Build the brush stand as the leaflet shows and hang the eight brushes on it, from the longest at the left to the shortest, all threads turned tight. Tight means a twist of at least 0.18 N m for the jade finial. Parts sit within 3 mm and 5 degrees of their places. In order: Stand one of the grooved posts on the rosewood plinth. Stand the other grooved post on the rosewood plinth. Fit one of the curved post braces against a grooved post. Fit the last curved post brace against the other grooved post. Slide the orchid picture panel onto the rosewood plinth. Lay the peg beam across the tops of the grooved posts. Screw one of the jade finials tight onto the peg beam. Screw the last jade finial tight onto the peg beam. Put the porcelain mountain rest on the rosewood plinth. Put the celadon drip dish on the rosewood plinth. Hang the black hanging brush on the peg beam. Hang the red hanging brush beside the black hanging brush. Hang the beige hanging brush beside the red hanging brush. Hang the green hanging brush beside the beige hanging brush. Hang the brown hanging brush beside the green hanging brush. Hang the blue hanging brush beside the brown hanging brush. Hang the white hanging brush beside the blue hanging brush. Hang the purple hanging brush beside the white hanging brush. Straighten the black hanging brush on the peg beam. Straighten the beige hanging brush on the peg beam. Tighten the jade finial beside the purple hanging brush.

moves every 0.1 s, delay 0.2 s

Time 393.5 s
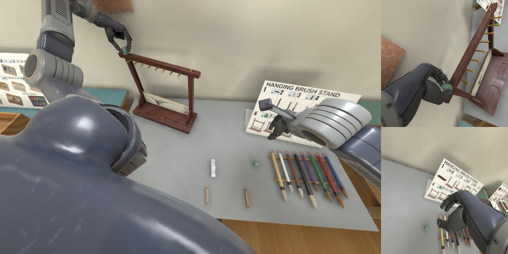C558 R575602307499600499556501583028t515525625i524568626m506568626r490540566l478539560e621570238 L426580408500600500416500446015t519469624i523438625m504439625r490457556l478459551e412556326 E534557

Lt500501500i500499500m500499500
Lt500502500i499498500m500498500
Lt499502500i499496500m499496500
Lt499503500i500495500m499496500
Lt497506500i501494500m501493500r500500503l500501501
Lt497505500i501496500m502495500r500501504l501502505
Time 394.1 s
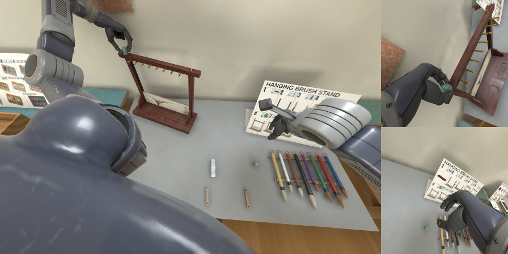C558 R575602307499600499556501583028t515525625i524568626m506568626r490540566l478539560e621570238 L426580408500600500415500447021t520472624i523436625m504436625r490457556l478459551e412556326 E534557

L500498498t497503500r500502507l500501504
Lm501500500
R501499498 L500497499t498500500r500499503l500500502
R506494494 L500493499m501500500r500500502
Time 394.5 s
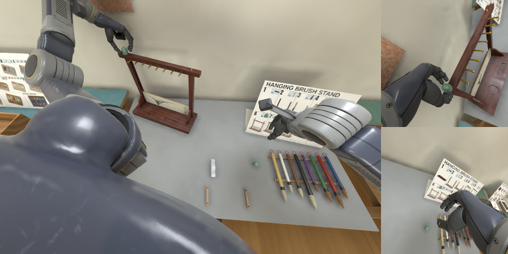C558 R575602307499600499556501583028t515525625i524568626m506568626r490540566l478539560e621570238 L426580407500600500415500447032t517477624i523430625m505430625r490459561l478460555e412556326 E534557

R513488490 L501488498t499504500i500495500m501495500r500500502l501500502
R519483486 L502481496t500507500i500492500m500492500
R522480484 L504477494r500501501l500500502
R523479483e507492474 L510479487i500497500
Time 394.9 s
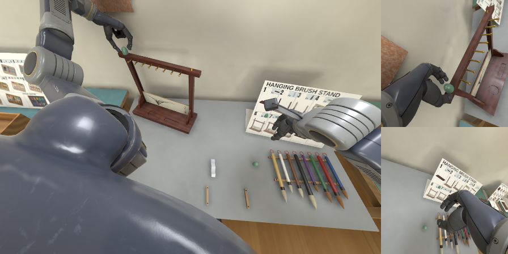C558 R578600305499600500556501583028t515525625i524568626m506568626r490540566l478539560e623570235 L426577408501600500415500447034t515478624i524429625m506429625r490459565l478460557e413555327 E534557

R523480484e506491474 L516483480l500500501
R520482486e505487475 L522489471500499500500l501501501e481509481
R515486488e504484477 L529494464500498500500e478512476
R509492493e501487487 L533498460
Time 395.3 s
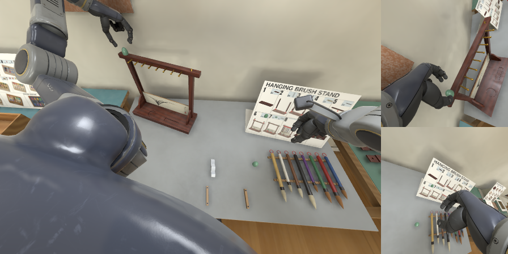C558 R588590297499600500556501583028t515525625i524568626m506568626r490540566l478539560e626566221 L431569401500600500416500446047t515484624i524422625m506422625r490460566l478460559e408554322 E534557

R503497497 L534500458500498499500
L534501458
R500500499 L535502459499498500500e490510483
L535503460e492507485
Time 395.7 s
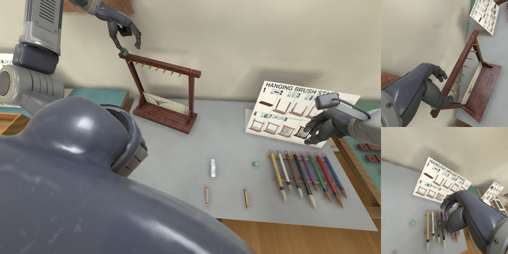C558 R592588295499600499556501583028t515525625i524568626m506568626r490540566l478539560e626563218 L443568387500600500417500444047t515484624i524422625m506422625r490460566l479461560e401560314 E534557

L535505461500499499500e495506489
L537509464500499499500
L538515468499498500500
L539520472e501509502
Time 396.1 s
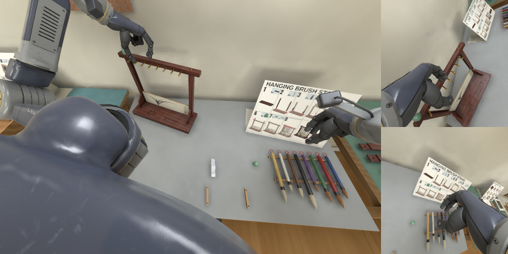C558 R592587295499600499556501583028t515525625i524568626m506568626r490540566l478539560e626563218 L458570369500600500418500442047t515484624i524422625m506422625r490460566l479461560e397563307 E534557

L540523475500499499500e502507503
L540525475500499499500e504504506
L540524475500498499500
L539524475
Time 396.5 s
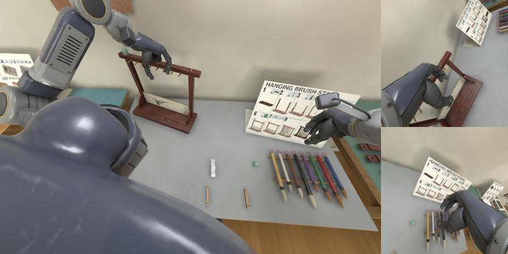C558 R592588295499600499556501583028t515525625i524568626m506568626r490540566l478539560e626563218 L475579357499600500420499440047t515484624i524422625m506422625r490460566l479461560e398567307 E534557

L539525476500499500500
L540526477500499500500e514496524
L540527478500498500500
L539527478
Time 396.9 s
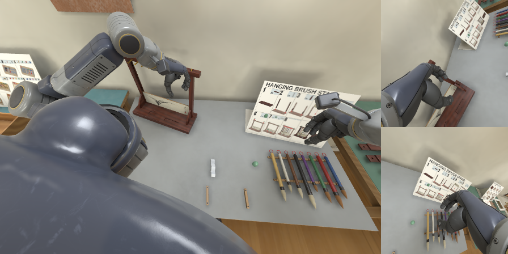C558 R592588295499600500556501583028t515525625i524568626m506568626r490540566l478539560e626563218 L493590346500600500421499439047t515484624i524422625m506422625r490460566l479461560e401568313 E534557

L539527479501499499500
L539528479501498499500
L539529480
L539529480500498500500e550508533
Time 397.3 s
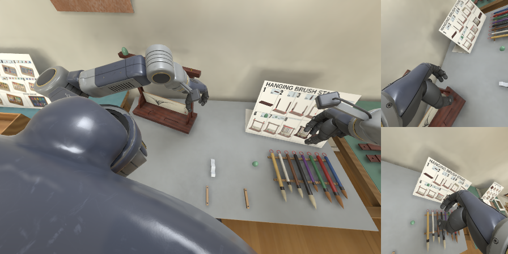C558 R592587295499600499556501583028t515525625i524568626m506568626r490540566l478539560e626563218 L510602337499600500422500437047t515484624i524422625m506422625r490460566l479461560e412567327 E534557

L539529480e554511528
L539528480e556515522
L539528480500498499500e556518516
L539527479e558519509
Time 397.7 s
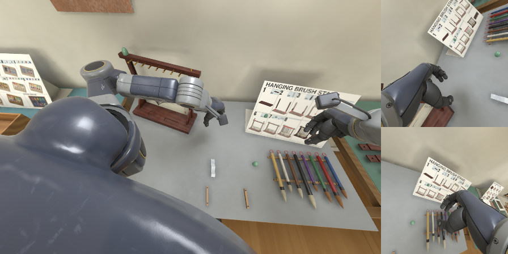C558 R591588295499600499556501583028t515525625i524568626m506568626r490540566l478539560e626563218 L529617327499600500424499435047t515484624i524422625m506422625r490460566l479461560e440573343 E534557

L539527478500498500500e558519504
L539527478e555519499
L539527478501499499500e552518494
L539527478501499499500e549518490
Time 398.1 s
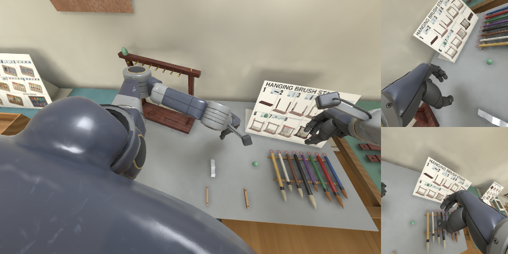C558 R591588295499600499556501583028t515525625i524568626m506568626r490540566l478539560e626563218 L547629318499600499426499433047t515484624i524422625m506422625r490460566l479461560e465581345 E534557

L539526478500498500500e548517486
L539526478e545515483
L539526478500499499500e542514480
L537526479500498499500e538513478
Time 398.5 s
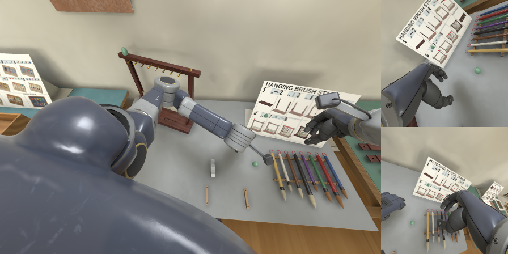C558 R591588295499600499556501583028t515525625i524568626m506568626r490540566l478539560e626563218 L562640309499600500427499431047t515484624i524422625m506422625r490460566l479461560e482586341 E534557

L535524480e535511477
L530519483500499499500e529508479
L523515487e521506483
L512508494
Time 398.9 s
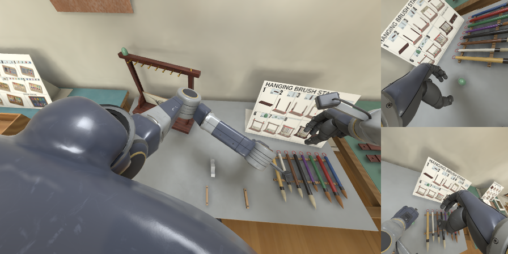C558 R591588295499600500556501583028t515525625i524568626m506568626r490540566l478539560e625563218 L579652300499600500429499430047t515484624i524422625m506422625r490460566l479461560e499592331 E534557

L503501499
hold
hold
hold
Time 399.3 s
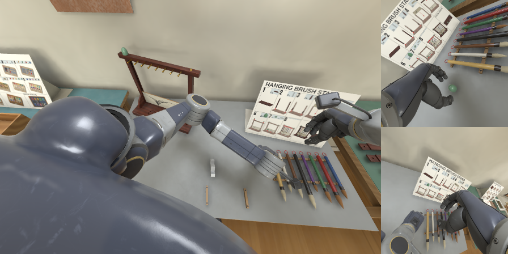C558 R591588295499600500556501583028t515525625i524568626m506568626r490540566l478539560e625563218 L585656296499600500429499430047t515484624i524422625m506422625r490460566l479461560e505593326 E534557

hold
hold
L498500501
hold
hold
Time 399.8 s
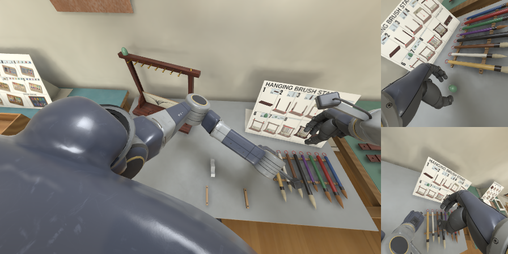C558 R591588295499600500556501583028t515525625i524568626m506568626r490540566l478539560e625563218 L585656297500600500429500430047t515484624i524422625m506422625r490460566l479461560e505593327 E534557

hold
L500505501500499500500
L501512503t500496500i500504500m500503500
L501516504t500495500i500505500m500504500
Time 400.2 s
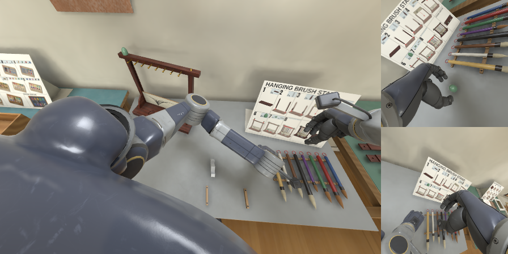C558 R591588295499600500556501583028t515525625i524568626m506568626r490540566l478539560e625563218 L585656297500600500429500429047t515484624i524422625m506422625r490460566l479461560e505593327 E534557

L500517503500499499500m500504500
L499516502t500497500i500501500m500501500
L499513500t500493499i500503500m500503500r500499498l500499498e501503497
L499509500t500499500i500501500m501500500r500499500l500499500
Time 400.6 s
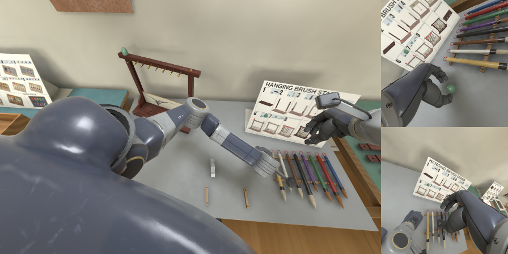C558 R591588295499600500556501583028t515525625i524568626m506568626r490540566l478539560e625563218 L586664298500600500430500428038t515479624i523427625m506426625r490460566l479461560e504597325 E534557

L499505500t500502500m500501500r500500501
L499503499i500499500l500501501
Lt500497500i500504500m500503500
Li500505500m500504500
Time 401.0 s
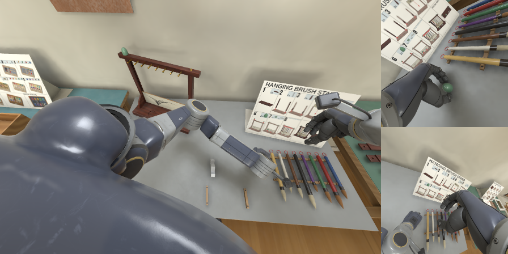C558 R591588295499600500556501583028t515525625i524568626m506568626r490540566l478539560e625563218 L586667298500600500430500428035t515478624i524428625m506427625r490460566l478460559e504598324 E534557

Lt500496500i500505500m500504500
Lt500496500i500505500m500504500
Li500505500m500504500
Lt500496500i500505500m500504500
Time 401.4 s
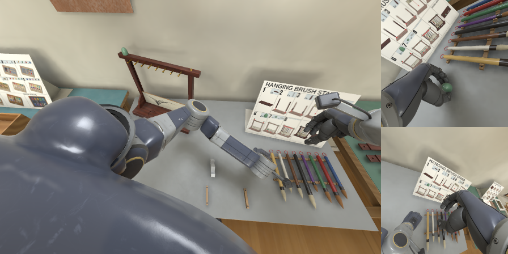C558 R591588295499600500556501583028t515525625i524568626m506568626r490540566l478539560e625563218 L586668298500600500430500428027t515474624i524433625m506432625r490460566l478461560e504598324 E534557

Lt500496500m500504500
Lt500501500i500500499m500504501
L498499500t500498499i500503499m501500500
Lt500493498i499505499m500501499r500500498l501499499
Lt501490498m500502498r500500497l501499497
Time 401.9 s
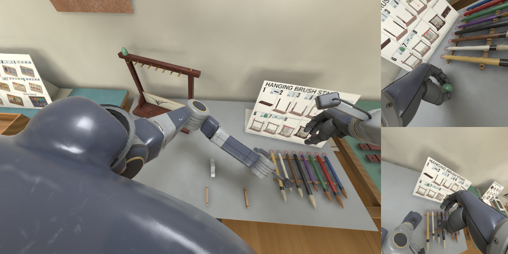C558 R591588295499600500556501583028t515525625i524568626m506568626r490540566l478539560e625563218 L586668298500600500430500428021t515473625i524437625m506436626r490460566l478461560e504598324 E534557

L499499500r500500497
L499494500i499505499m500503499r500500497l501500497
L499487500m500504499r500500497
L499478500t501492498r500500497l500500498
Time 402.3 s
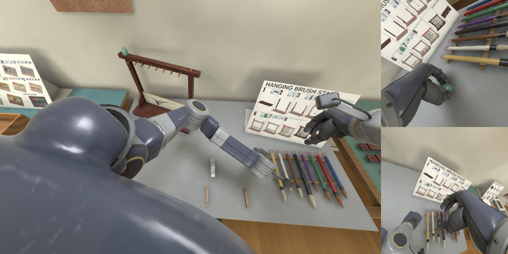C558 R591588295499600500556501583028t515525625i524568626m506568626r490540566l478539560e625563218 L586667298500600500430500428019t515471624i524438626m506436625r490460563l479460556e504598324 E534557

L499472500r500500497l500500498e502487507
L499472500t501491498l500500498
L499476500r500499497l500499498
L499485499l500499498
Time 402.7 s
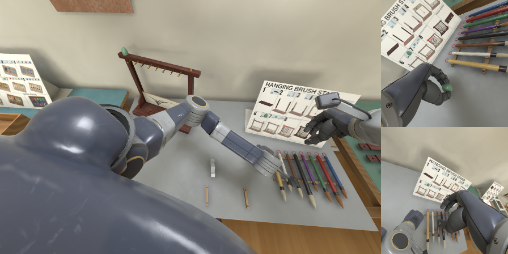C558 R591588295499600500556501583028t515525625i524568626m506568626r490540566l478539560e625563218 L586656298500600500430500428019t515471624i523438626m506436625r490460559l479460554e505593327 E534557

Lt501490498
Li499506498r500499499l500499499
Lm499505498l500499499
L498498501r500499499
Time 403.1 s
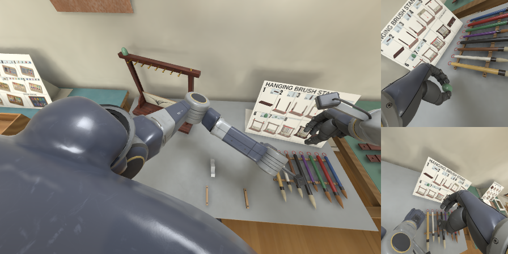C558 R591588295499600500556501583028t515525625i524568626m506568626r490540566l478539560e625563218 L586652298500600500430500428019t515471624i524438626m506436625r490459557l478459552e505592327 E534557

L492490506t502489497r500499499
L484480513r499499499
L478471519500499500500r499499499e480487519
L474466523e476483521
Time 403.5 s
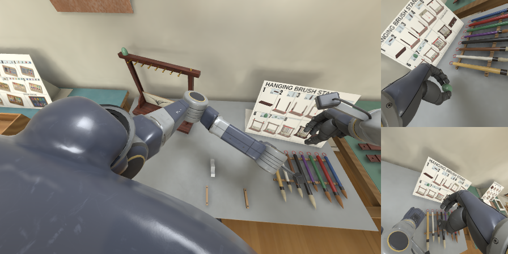C558 R591588295499600500556501583028t515525625i524568626m506568626r490540566l478539560e625563218 L583648301500600500430500428018t516471624i523438626m506436625r490458556l478458551e501591330 E534557

L471463525500499500500e472482521
L470462526
L470461525500498501500
L471460525500497501500
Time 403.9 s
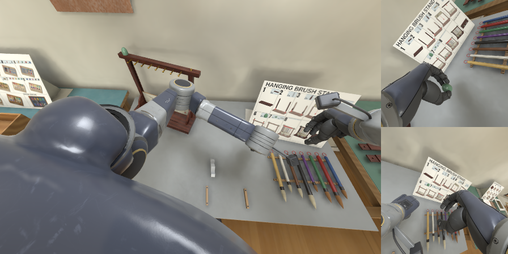C558 R591588295499600500556501583028t515525625i524568626m506568626r490540566l478539560e625563218 L573635310501600500431500427018t516470624i523438626m506436625r490457556l478458551e493585338 E534557

L471460525500496500500e471480512
L472459525500496500500e471478511
L472459524500495500500t500489497e473480508
L472459524500494501500e474483506
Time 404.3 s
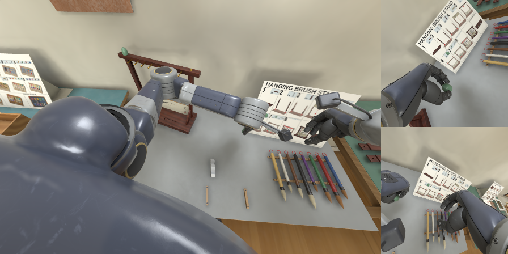C558 R591588295499600500556501583028t515525625i524568626m506568626r490540566l478539560e625563218 L560617322501600500435500424018t516470624i523438626m506436625r490457556l478458551e479578344 E534557

L472459524500493501500e476482504
L472459525500493500500e474480503
L471460525500493500500
L470461525500493501500
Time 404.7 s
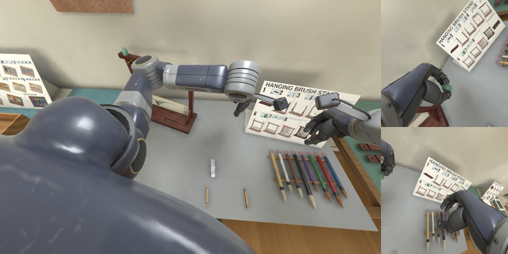C558 R591588295499600500556501583028t515525625i524568626m506568626r490540566l478539560e626563218 L547597334501600500443500418018t515470624i523438626m506436625r490457556l478458551e464567347 E534557

Re500500501 L470462526500493501500e470471498
L470463527500493500500e466467495
L469466528501492500500e466467491
L467472528500491500500e468477490
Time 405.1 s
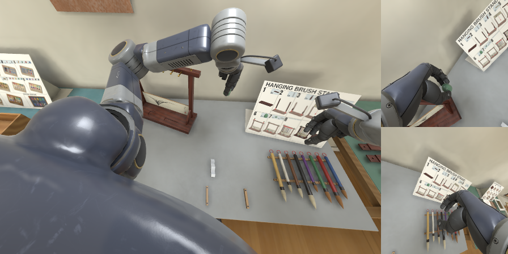C558 R591588295499600500556501583028t515525625i524568626m506568626r490540566l478539560e626563218 L536583345500600500451500413018t515470624i523438626m506436625r490457556l478458551e455560347 E534557

L465479530500488500500e472487490
L463487533500486500500e477500492
L462494534500485500500e476502491
L463500533501484500500e478502491
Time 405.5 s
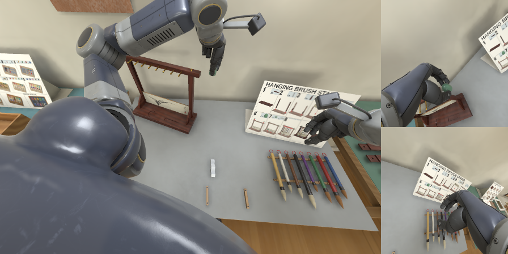C558 R591587295499600500556501583028t515525625i524568626m506568626r490540566l478539560e626563218 L520571360500600500469500405018t515470624i523438626m506436625r490457556l478458551e438550343 E534557

L468504527501486500500e483502492
L476507519500489500500
L485509512500493500500
L493509506501497501500
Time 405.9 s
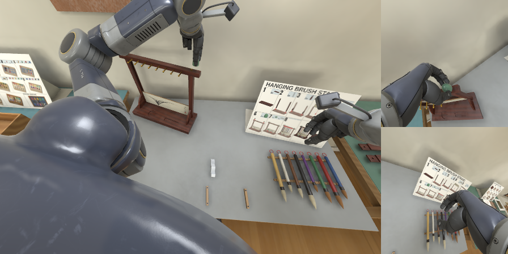C558 R591587295499600500556501583028t515525625i524568626m506568626r490540566l478539560e626563218 L506573373501600500489500401018t515470624i523438626m506436625r490457556l478458551e430551339 E534557

L497505501501499501500
L499501499
hold
hold
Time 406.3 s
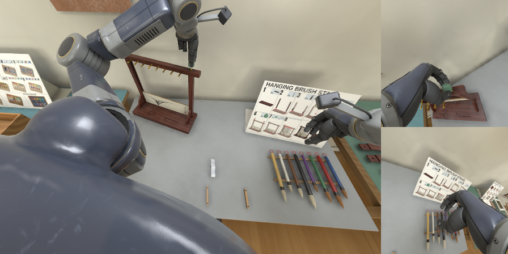C558 R591587295499600499556501583028t515525625i524568626m506568626r490540566l478539560e626563218 L504575375500600500492500400018t515470624i523438626m506436625r490457556l478458551e429553338 E534557

hold
hold
L500499498
hold
L500499498
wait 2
L500501499
L500503498
L499504498
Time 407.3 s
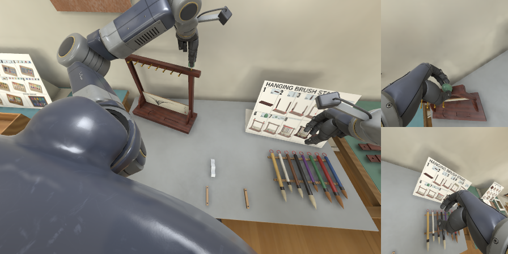C558 R591587295499600500556501583028t515525625i524568626m506568626r490540566l478539560e626563218 L504575374500600501492501400018t515470624i523438626m506436625r490457556l478458551e429553338 E534557

L499504498500499499500
L499504498
L500504499
L500503499
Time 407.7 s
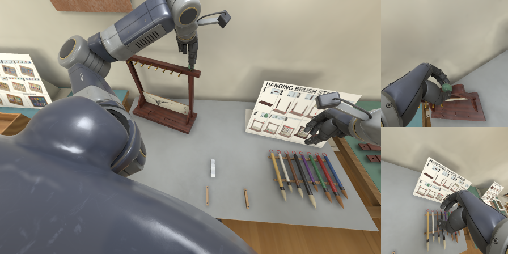C558 R591587295499600500556501583028t515525625i524568626m506568626r490540566l478539560e626563218 L504577374501600500492500400018t515470624i523438626m506436625r490457556l478458551e428554338 E534557

L500503499500501500500
L499502499500504500500
L499500498500508500500
L500500498500512500500t499490497
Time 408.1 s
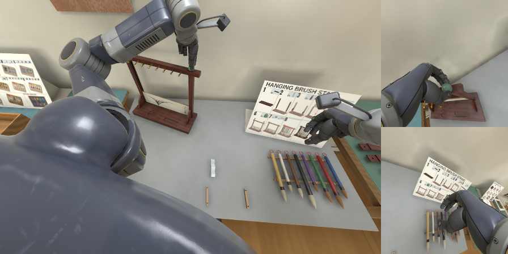C558 R591587295499600500556501583028t515525625i524568626m506568626r490540566l478539560e626563218 L504579374501600501491501400018t515470624i523438625m505436625r490457556l478458551e428555338 E534557

L500501499500516500500e489507494
L499501499500517500500
L499500499500517500500
L499500499500516500500
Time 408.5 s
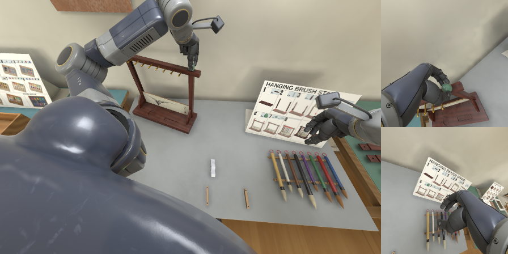C558 R591587295499600500556501583028t515525625i524568626m506568626r490540566l478539560e626563218 L504579374501600500472501404018t515471624i523439625m505436625r490457556l478458551e425557337 E534557

L499500499500513500500
L500500499500507500500
hold
hold
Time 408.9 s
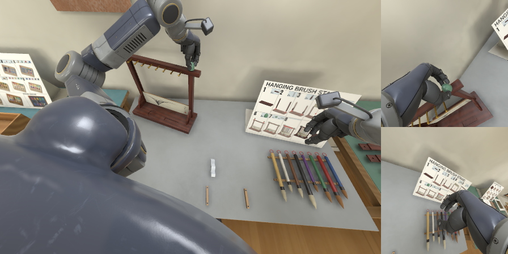C558 R591587295499600500556501583028t515525625i524568626m506568626r490540566l478539560e626563218 L504579374501600500452500412018t515471624i523439625m505436625r490457556l478458551e422562335 E534557

Lt500492498i500503499m501504498
L500501499500501500500t500497500i500501500m500501500
Lt500501500i500499500m500499500
L499500499500500500500t500502500i500498500m499498500
Lt500503500i500496500m500497500
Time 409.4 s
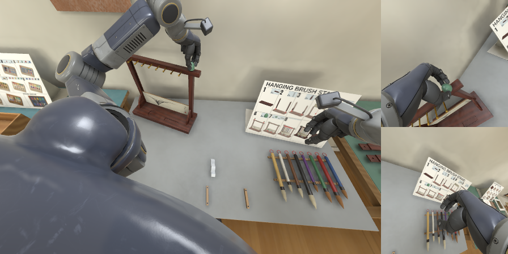C558 R591587295499600500556501583028t515525625i524568626m506568626r490540566l478539560e626563218 L504579374501600500451501413019t515471624i524439625m506436625r490457556l478458551e422562335 E534557

L498501500500496500500t500503500i500496500m500496500
L498500500500478500500m500498500
L500499499500458500500i500497500r500501501l500501501e522472513
L501499498500449500500r501503503e530462515
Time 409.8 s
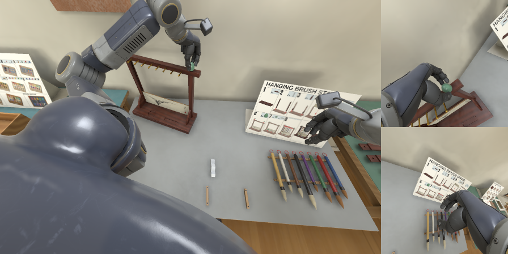C558 R591587295499600499556501583028t515525625i524568626m506568626r490540566l478539560e626563218 L504579374501600500453500412026t515474625i524435625m505433625r490457556l478458551e422562335 E534557

L501498499500451500500t501494500i500505500m501503500r500502510l501502509
L500498499501469501500i500505500m501504500l501502508e527490512
Lt500494500i500506500m501504500
Lt500500499i500506500m500499500
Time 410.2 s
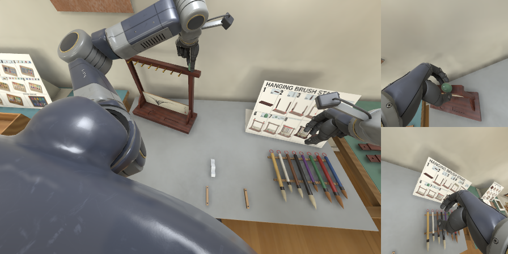C558 R591587295499600499556501583028t515525625i524568626m506568626r490540566l478539560e626563218 L504579374501600500519500402026t515474624i524433626m506433625r490460560l478460554e433550340 E534557

Lt500496498i500502499m500501499
Lt501489497i499503498m500504498r500500498l501500498
Lt501486497m500505499r500500497
Lt501490498m500503499l501499497
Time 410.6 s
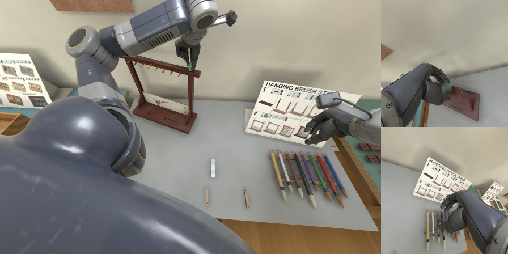C558 R591587295499600500556501583028t515525625i524568626m506568626r490540566l478539560e626563218 L504579374500600501528501404021t515473624i524439626m506434625r490460566l478461560e436550341 E534557

L499499499500503500500t501490498i499506499m500504499r500500497
L499499499500522500500m500505498r500500497l501500498e478499490
L499500499499543500500t500489497i499506498r500500497l500500498e463506482
L498500498500552500500t500488497i499506498r500500497l500500498
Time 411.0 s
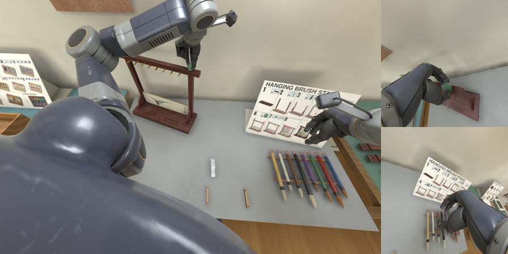C558 R591587295499600500556501583028t515525625i524568626m506568626r490540566l478539560e626563218 L504579374500600501526501404019t516470624i524437625m506435625r490460563l479460556e435550341 E534557

L499500499500554499500t500487496i499507498m499506498r500499497l500500498e470530483
L500500500500553499500t500485495i499508498r500499497l500499498
L500499500501552499500l500499498
L500499500501553499500m500506498r500499498
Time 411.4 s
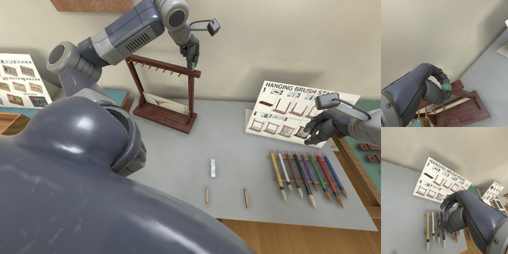C558 R591588295499600500556501583028t515525625i524568626m506568626r490540566l478539560e626563218 L504580374500600499457499410018t516470624i524437625m506435624r490460559l479460554e421557334 E534557

L499500499500554500500t500486496l500499499
L500500499500554500500e523507515
L500500499500551499500t500489497i498506498m500505498r500499500
L500499499501534499500t500495499i499502499m500502499
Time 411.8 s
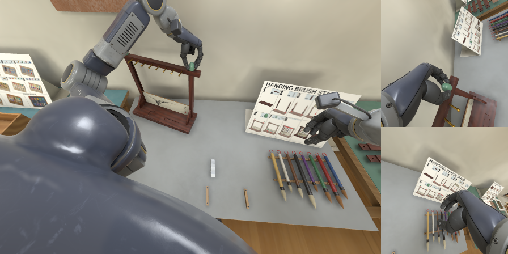C558 R591588295499600500556501583028t515525625i524568626m506568626r490540566l478539560e626563218 L504580374500600500403500478018t516469624i524438626m506436625r490459556l478459551e425568336 E534557

L500499498501513500500t500501500i500499500m500499500r500501500l500501500
L500499498t500502500i501498500m500498500r500501500
L500500498500498500500t500503500i501497500m500496500
L500500499500480500500i500497500e487498493
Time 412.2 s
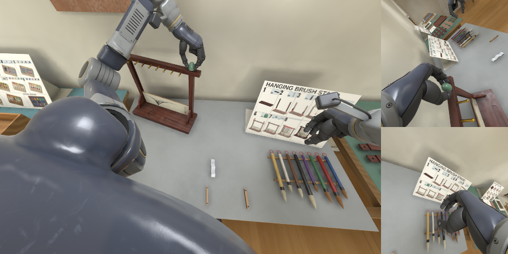C558 R591588295499600499556501583028t515525625i524568626m506568626r490540566l478539560e626563217 L504580374501600500402501518021t516471624i524436626m506435625r490459557l478459551e430568339 E534557

L499500499500458501500
L499499498500448500500m500501500
L500498498500447499500t500501500i500498500m500501500r500500503l501501503
L500499499500448500500r500501504e489479493
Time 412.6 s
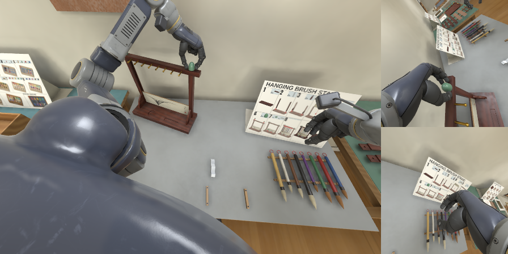C558 R591587295499600499556501583028t515525625i524568626m506568626r490540566l478539560e626563217 L504580374499600500401499487026t516473624i524433626m506431625r490459557l478459551e424567335 E534557

L501499499500448500500t499501500m500499501r500501507l501501506
L501499499500447499500t499501500e510465506
L501499499500447499500r500499503
L500499499500447500500i499500500r500500502l500500502e537475520
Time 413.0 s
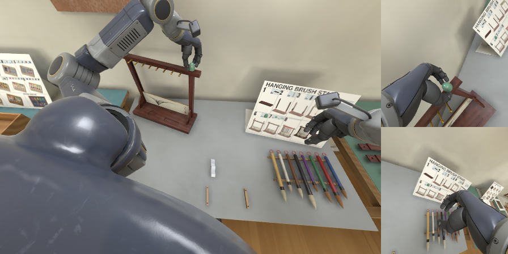C558 R591588295499600499556501583028t515525625i524568626m506568626r490540566l478539560e626563218 L504580374500600500448500414028t515474624i524431626m506431625r490460563l479461557e420556333 E534557

L500499499500447500500t500497500i499503500m501503500r500500502e546493525
L500499499500464500500t500495500i500506500m501505500
L500500498500486501500t500495500m500506500
L499500498t500495500i500506500m500506500e504495501
